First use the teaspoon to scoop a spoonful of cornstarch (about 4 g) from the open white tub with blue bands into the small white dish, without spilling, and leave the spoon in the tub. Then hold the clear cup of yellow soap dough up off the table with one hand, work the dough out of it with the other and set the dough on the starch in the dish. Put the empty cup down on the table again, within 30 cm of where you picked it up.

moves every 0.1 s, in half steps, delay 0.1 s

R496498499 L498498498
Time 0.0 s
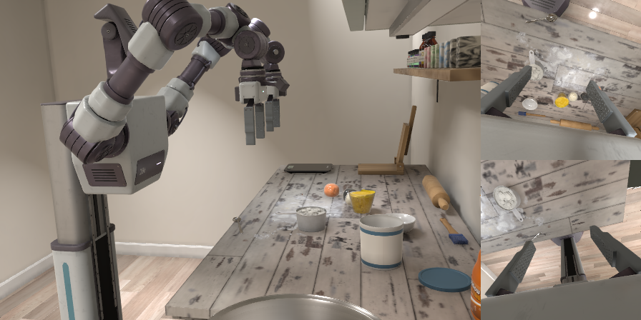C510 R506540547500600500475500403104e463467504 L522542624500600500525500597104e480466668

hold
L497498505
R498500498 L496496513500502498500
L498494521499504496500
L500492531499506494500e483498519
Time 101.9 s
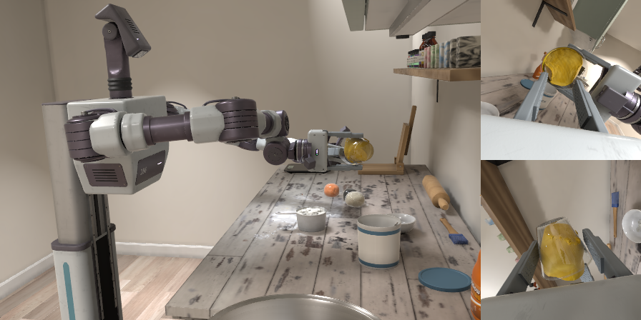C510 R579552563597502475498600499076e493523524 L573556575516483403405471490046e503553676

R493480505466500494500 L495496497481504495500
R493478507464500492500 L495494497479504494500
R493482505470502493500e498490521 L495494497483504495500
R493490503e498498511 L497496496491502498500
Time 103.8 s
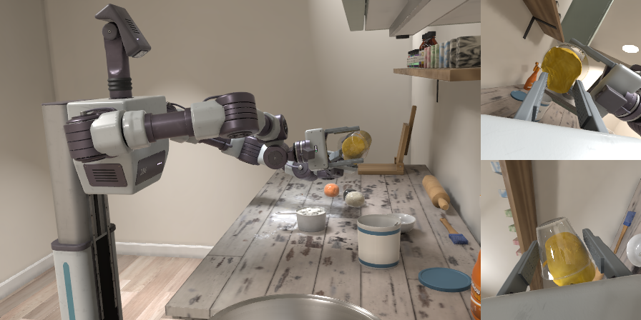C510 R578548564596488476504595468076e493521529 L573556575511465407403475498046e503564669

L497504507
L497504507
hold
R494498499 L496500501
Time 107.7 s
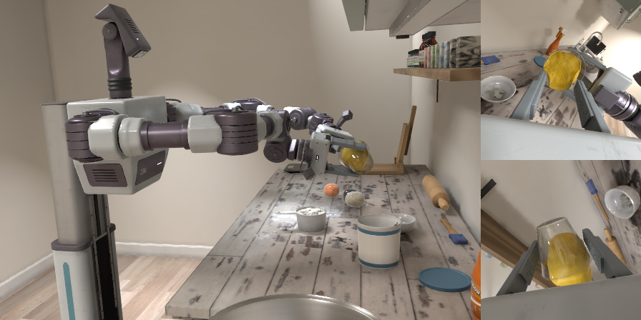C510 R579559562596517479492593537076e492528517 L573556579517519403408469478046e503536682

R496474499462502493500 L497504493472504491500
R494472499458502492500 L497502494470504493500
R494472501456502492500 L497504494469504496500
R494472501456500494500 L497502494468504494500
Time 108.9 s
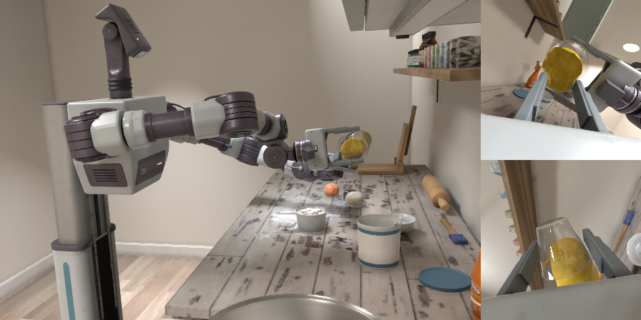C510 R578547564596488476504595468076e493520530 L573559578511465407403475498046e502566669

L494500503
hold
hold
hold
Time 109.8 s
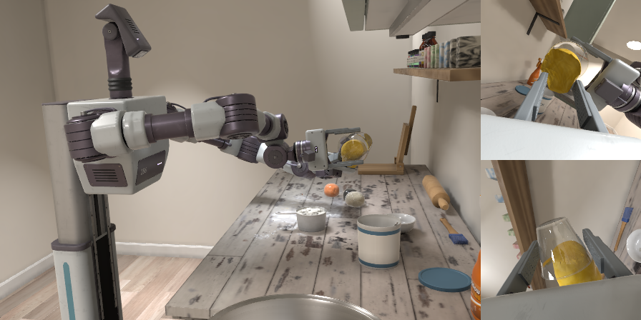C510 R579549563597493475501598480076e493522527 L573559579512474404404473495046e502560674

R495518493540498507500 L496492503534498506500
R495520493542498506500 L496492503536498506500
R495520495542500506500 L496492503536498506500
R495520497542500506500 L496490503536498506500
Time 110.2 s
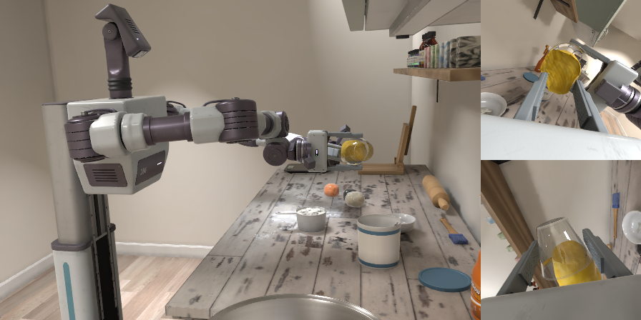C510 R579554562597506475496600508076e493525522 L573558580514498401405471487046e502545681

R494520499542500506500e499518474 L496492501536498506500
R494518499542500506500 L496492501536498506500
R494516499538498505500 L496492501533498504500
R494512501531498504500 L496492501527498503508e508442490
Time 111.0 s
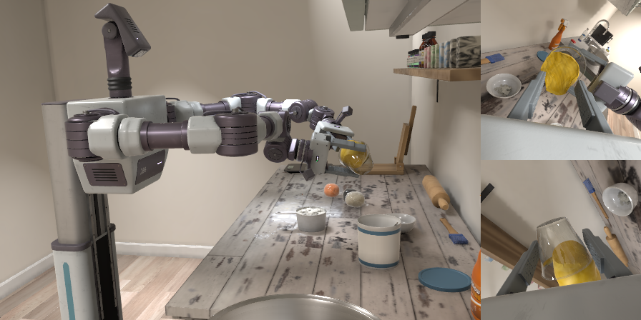C510 R578560563596521481490588546076e492530514 L573556581516532407407472475054e503526681

R496496499
hold
hold
hold
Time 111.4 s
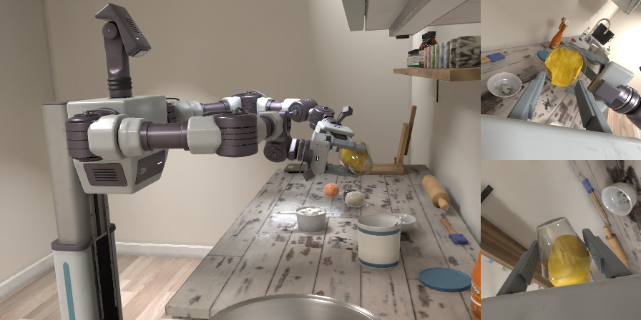C510 R579560563596521481490588547076e492530514 L573556581516532407407472475054e503526681

hold
hold
hold
R496496499
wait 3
L498494498499498508534
L498490500499496516500
L498488500497492525500
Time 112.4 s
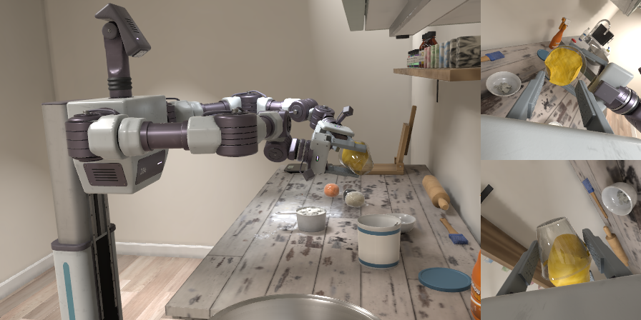C510 R579560563596521481490588546076e492530514 L573555581515533407409467474063e504526681

L498488500496490531500
L498490498494488536500
L499490494493488538500
L500494488494488536500
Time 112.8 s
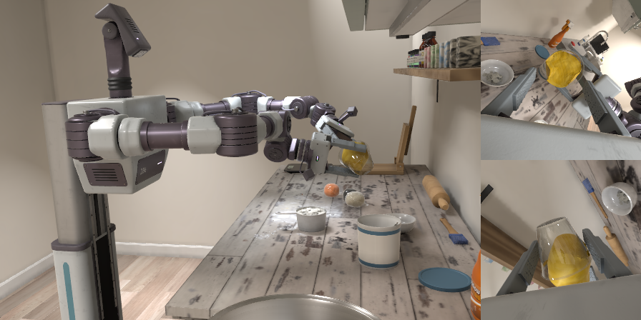C510 R579560563596521481490588547076e492530514 L573554581515532406422445469088e504526680

L500498480496490531500
L499502474496492523500
R496496499 L499504472497496515500
L501504471
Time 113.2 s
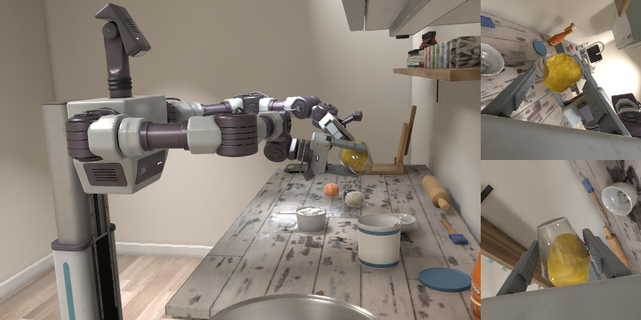C510 R579560563596522481490588547076e492530514 L574554576514532406435432467088e506528677

L501504471
L501506473
L500504478
L497502486
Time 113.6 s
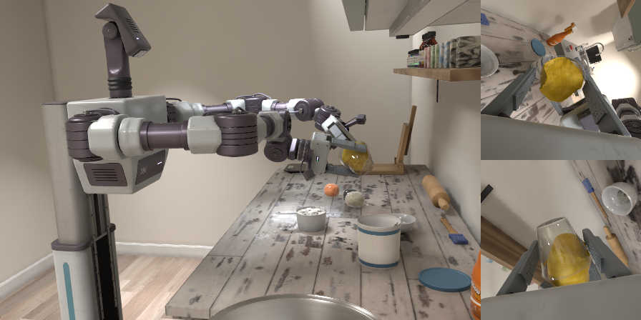C510 R579560563596522481490588547076e492529514 L575556571514532406435431467088e508529674

hold
hold
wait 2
L498498498500500500488
hold
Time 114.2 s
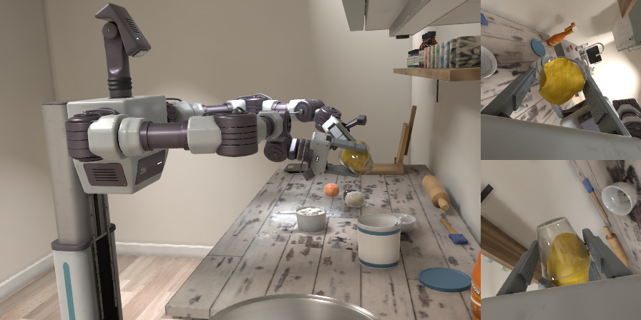C510 R579560563596522481490588547076e492529514 L575556571514532406435431467088e508529673

hold
hold
hold
L495498497
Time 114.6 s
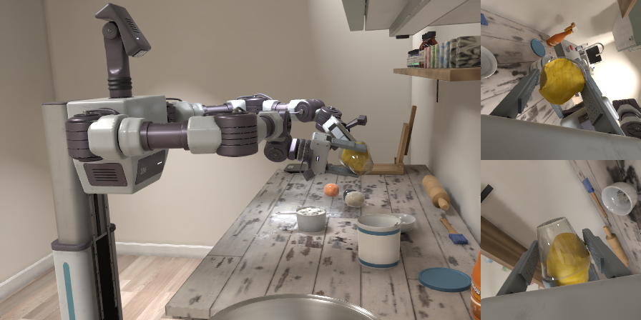C510 R579560563596522481490588547076e492529514 L575556571514532406435431467076e508529673

L497498494500500500482
hold
hold
hold
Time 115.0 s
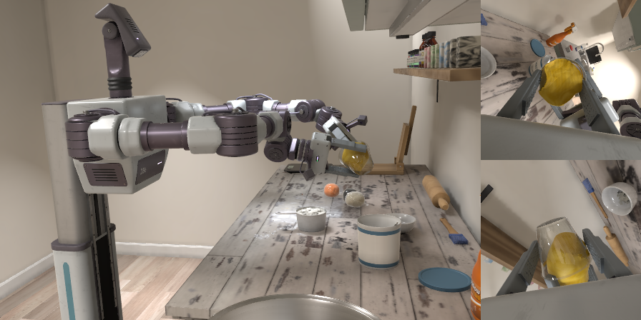C510 R579560563596522481490588546076e492529514 L575556570514532406435431467065e509529673

hold
hold
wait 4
R496498499508500501500 L496496499508500501500
R494500501516500501500 L494494501517500503500
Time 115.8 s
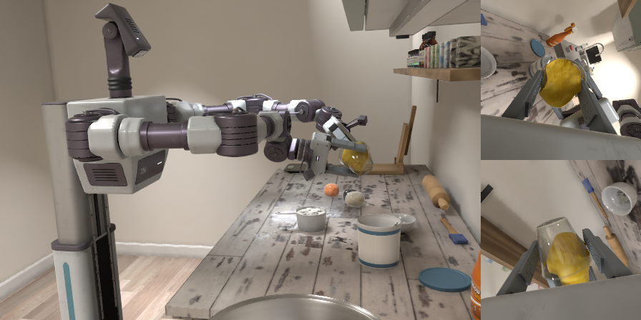C510 R579560563596522481490588546076e492529514 L575556570514532406435431467061e509529673

R494502503523500504500 L493492505525500503500
R494504503527500505500 L493490507527500505500
R494506503529500505500 L494488509529500505500
R494506503529500505500 L494488509529500505500
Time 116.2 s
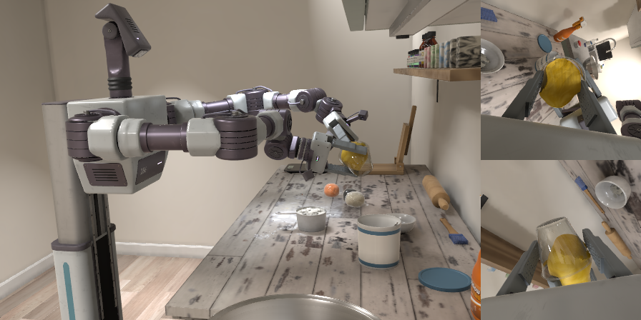C510 R579561564595528485487578561076e491532511 L575555572513547413437436456060e510518669

R495504505525500503500 L495488507527500503500
R495502505521500502500 L495488505521500502500
R494502503513500502500 L494492503513500502500
L496494501
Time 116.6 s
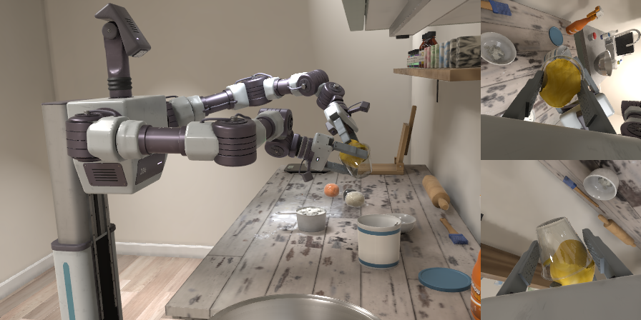C510 R579562564594532489485568572076e491533509 L575553573511561421439442446060e511511664

hold
hold
hold
R495504487 L494492503500500500495
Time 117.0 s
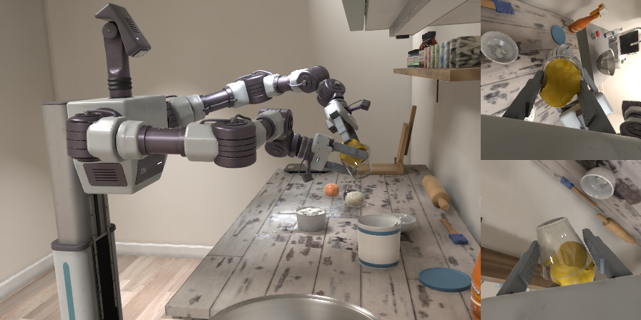C510 R579563565594532490485566573076e491534509 L575553573511563423439443445060e511509663

R498512478 L494488509
R499516472 L494486513
R497516474502500500500 L498486511500500498500
R490514481511500502500 L522486508511496492500
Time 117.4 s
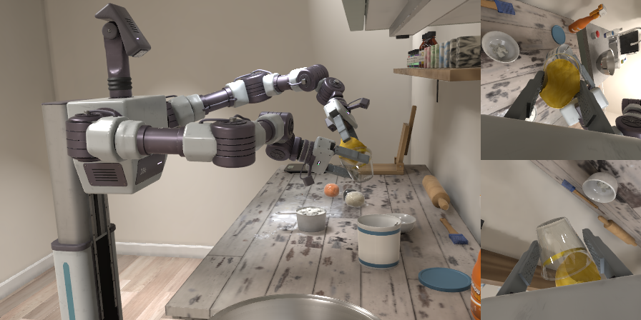C510 R579565561594532490485566574076e490533505 L574551576511563423439443445058e510508665

R484512489521500504500 L550488507522490486500
R480512490527500505500 L564494502529488482500
R478512490529500505500 L563504500531488480500
R478510492529500503500 L559518499529490480500
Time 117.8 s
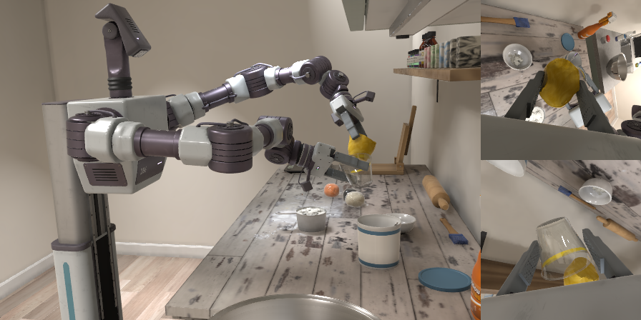C510 R577568559593536494484557581076e488536500 L583550577520570432438455436057e511502657

R479510494529500503500 L557534498527490481500
R479510496529500505500e482528471 L548552495522490486500
R479512496529500505500 L541562490520492486500
R478510492527500505500 L530568488516494489500
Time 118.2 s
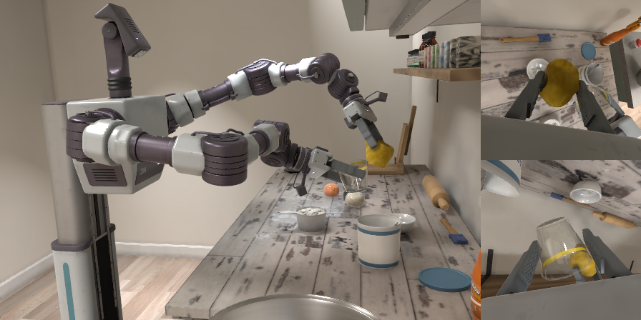C510 R573571557592540502482536592076e484543492 L596559577534579449439477424057e514502641

R479508494529500505500 L524572485514494489500
R478508492529500505500 L518574487512494490500
R479510494529500503500 L516574487512494490500
R479508494527500503500 L516572489513494492500
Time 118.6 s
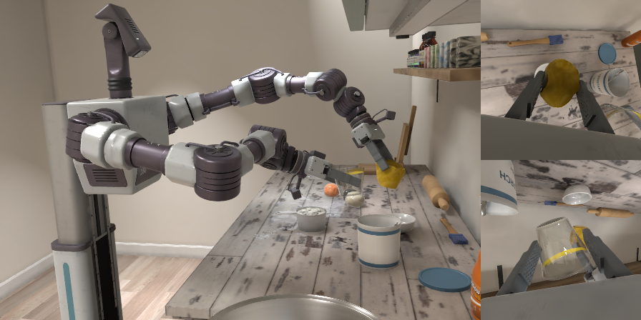C510 R569574556590541510482516597076e480547486 L602574574541581459441490420057e517509634

R479510494527500505500 L516568489513494492500
R479508494529500505500 L511562492511496492500
R479510496529500505500 L505552495507498495500
R479508494529500503500 L500540498
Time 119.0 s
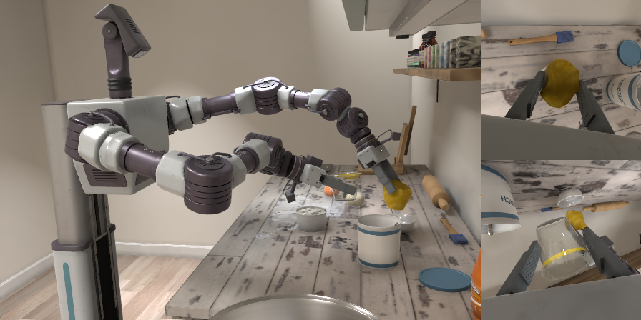C510 R566576555589542518482498598076e476551481 L605587572546582466443498418057e518515628

R479508496525500503500 L496532501
R485504497517500503500 L496518501
hold
hold
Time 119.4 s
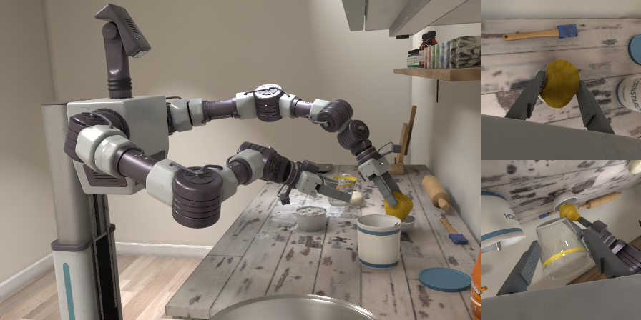C510 R563578554588541524482481596076e472555477 L606594571547582467443500418057e519520626

hold
hold
L494496503
hold
L494494503
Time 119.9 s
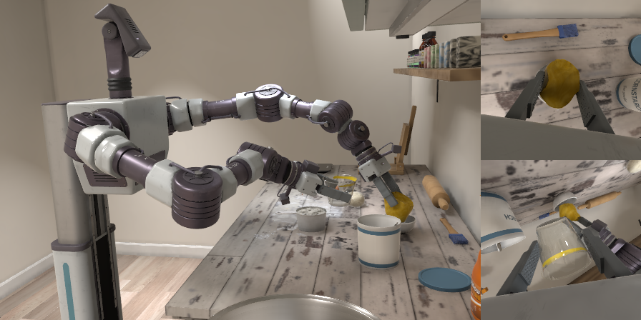C510 R563578554588541525482480596076e471555477 L606594572547582467443500418056e519520626

hold
hold
hold
hold
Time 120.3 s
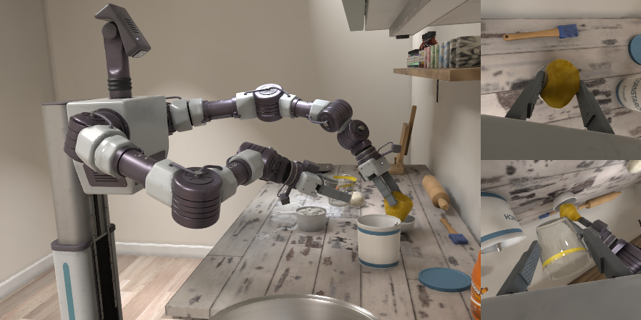C510 R563578554588541525482480596076e471555476 L606594572547582467443500418056e519520627

L494500501
L494504501
L496508501
L496508501
L496508501
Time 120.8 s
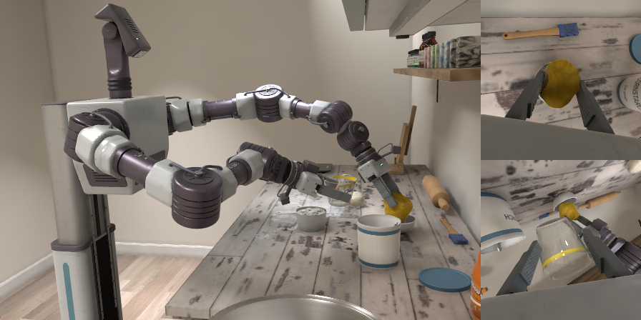C510 R563578554588541525482480596076e471555477 L606596572547582467443500418056e519521627

L494508501
L494508501
L496510501
L496508501500500498500
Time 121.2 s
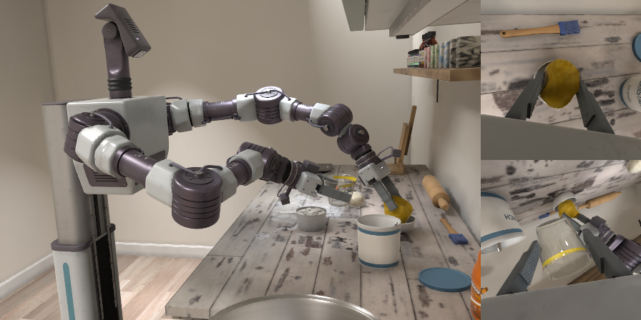C510 R563578554588541525482480596076e471555477 L606598572547582467443500418056e519523627

L496508501
L494508501
L496508503
L496508501
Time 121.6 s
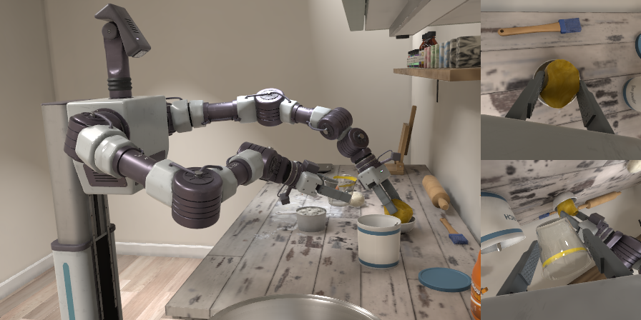C510 R563578554588541525482480596076e471555477 L606600572547582467443500418056e519524627

L496508501
L494508501
L494510501
L496494501
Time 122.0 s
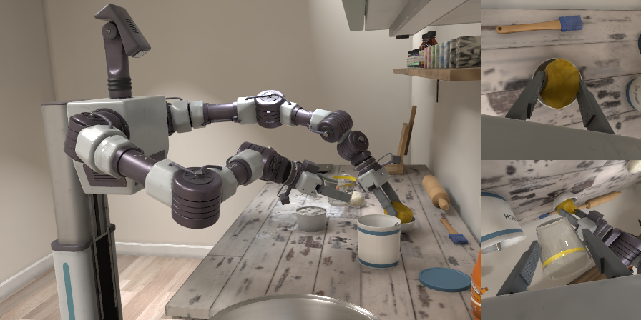C510 R563578554588541525482480596076e471555477 L606602572548582467443500418056e519525627

hold
hold
hold
L494496501
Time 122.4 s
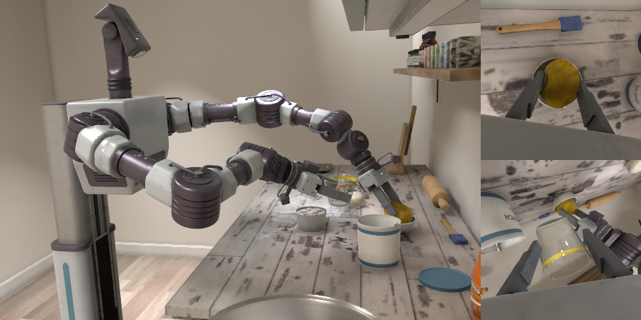C510 R563578554588541525482480596076e471555477 L606602572547582467443500418056e519525627

hold
hold
hold
hold
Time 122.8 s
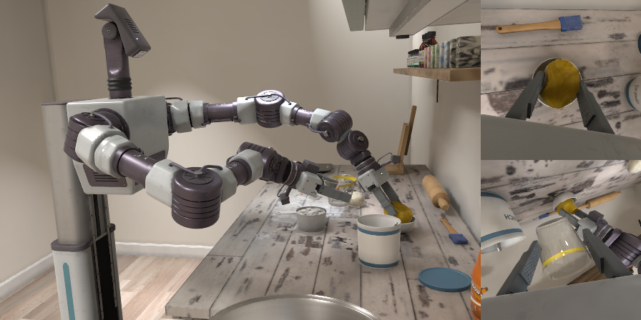C510 R563578554588541525482480596076e471555477 L606602572547582467443500418056e519525627

hold
hold
hold
hold
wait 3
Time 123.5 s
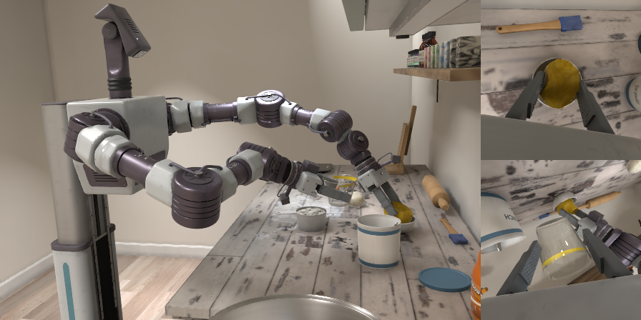C510 R563578554588541525482480596076e471555477 L606602572547582467443500418056e519525627

hold
L494496501500500500524
hold
L494494503
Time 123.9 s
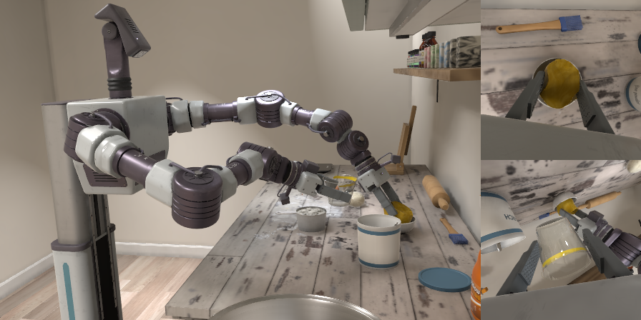C510 R563578554588541525482480596076e471555477 L606602572547582467443500418059e519525627

L493492503
L485476509
L476462515
L475450519
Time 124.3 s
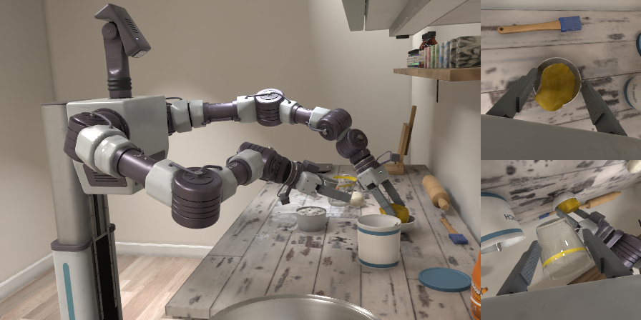C510 R563578554588541525482480596076e471555476 L604599573547582467443500418080e519521631

R496496501 L475448521
L479436528
L481426538
L478426555
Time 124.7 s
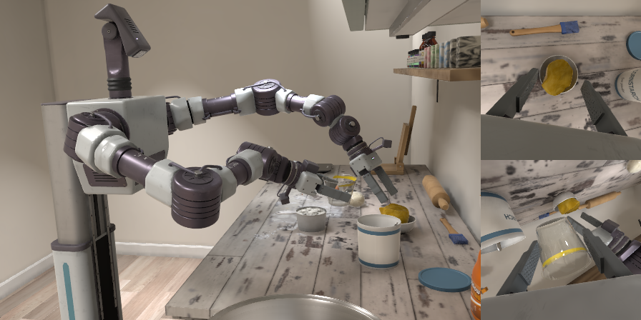C510 R563578554588541525482480596076e471555476 L600587578548582467443500418080e517512640

L472436570
L470446579
L469452583
L467456583
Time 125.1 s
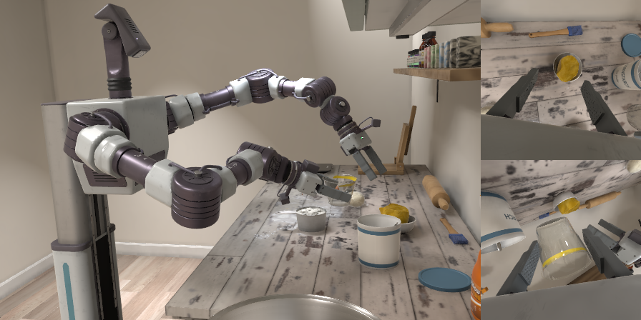C510 R563578554588541525482480596076e471555476 L596576590548582467443500418080e514506652

L468460577
L477474551
L489488518
hold
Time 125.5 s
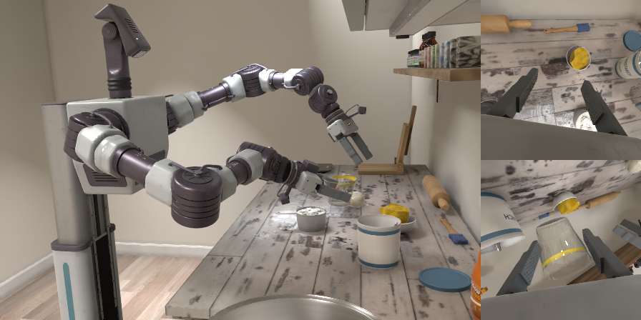C510 R563577554588541525482481596076e471555476 L590568605548581467443500418080e507502666

hold
hold
hold
hold
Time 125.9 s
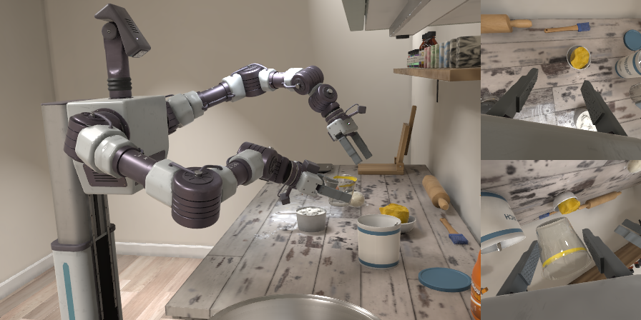C510 R563578554588541525482480596076e471555476 L590568605547582467443500418080e507502666

hold
hold
hold
hold
hold
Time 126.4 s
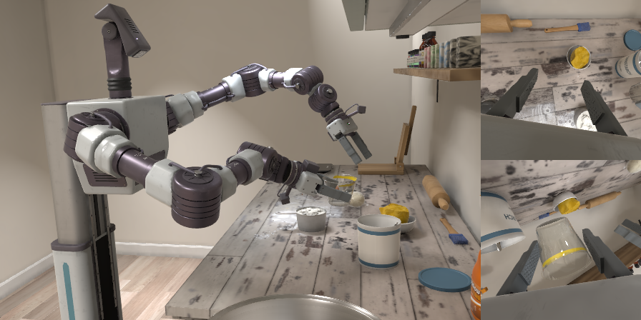C510 R563578554588541525482480596076e471555476 L590568605547582467443500418080e507502666

hold
hold
hold
hold
R521514516498494498500
